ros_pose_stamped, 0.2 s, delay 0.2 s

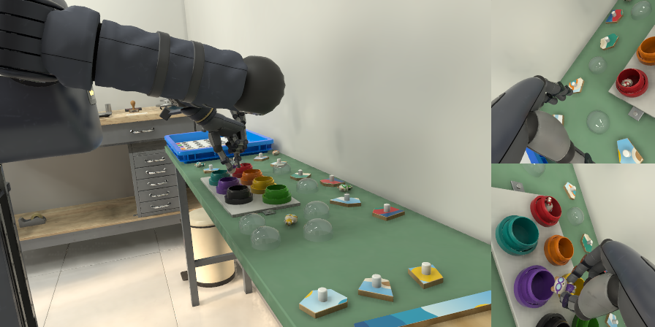R 425 121 79, 16 -24 -96, 82 57 0, 6, tips 15 32 124, 16 61 125, 7 44 68, -10 41 61, -22 40 55. L 471 390 137, 0 0 -100, -91 42 0, 96, tips 15 12 123, 21 -106 124, 4 -106 125, -13 -107 122, -28 -104 102. Base. Camera 179 -829 301, 27 94 -22, 95 -30 -8
right_pose: {position: {x: 0.4248, y: 0.1211, z: 0.0788}, orientation: {x: 0.461, y: 0.875, z: -0.068, w: 0.130}}
right_gripper: {position: 0.0058}
right_thumb: {thumb_x: 0.0154, thumb_y: 0.0316, thumb_z: 0.1243}
right_index: {index_x: 0.0155, index_y: 0.0610, index_z: 0.1253}
right_middle: {middle_x: 0.0067, middle_y: 0.0437, middle_z: 0.0680}
right_ring: {ring_x: -0.0103, ring_y: 0.0412, ring_z: 0.0606}
right_little: {little_x: -0.0217, little_y: 0.0404, little_z: 0.0549}
left_pose: {position: {x: 0.4706, y: 0.3904, z: 0.1367}, orientation: {x: -0.538, y: 0.843, z: 0.001, w: 0.001}}
left_gripper: {position: 0.0960}
left_thumb: {thumb_x: 0.0151, thumb_y: 0.0120, thumb_z: 0.1231}
left_index: {index_x: 0.0211, index_y: -0.1057, index_z: 0.1242}
left_middle: {middle_x: 0.0040, middle_y: -0.1062, middle_z: 0.1253}
left_ring: {ring_x: -0.0125, ring_y: -0.1069, ring_z: 0.1216}
left_little: {little_x: -0.0282, little_y: -0.1044, little_z: 0.1022}
base: {forward: 0.0000, left: 0.0000, turn_left: 0.000}

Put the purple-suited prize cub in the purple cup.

right_pose: {position: {x: 0.4089, y: 0.1351, z: 0.0801}, orientation: {x: 0.395, y: 0.899, z: -0.076, w: 0.173}}
right_gripper: {position: 0.0000}
right_thumb: {thumb_x: 0.0154, thumb_y: 0.0353, thumb_z: 0.1234}
right_index: {index_x: 0.0163, index_y: 0.0568, index_z: 0.1243}
right_middle: {middle_x: 0.0066, middle_y: 0.0436, middle_z: 0.0682}
right_ring: {ring_x: -0.0105, ring_y: 0.0414, ring_z: 0.0606}
right_little: {little_x: -0.0213, little_y: 0.0404, little_z: 0.0548}
left_pose: {position: {x: 0.4706, y: 0.3902, z: 0.1368}, orientation: {x: -0.538, y: 0.843, z: 0.001, w: 0.001}}
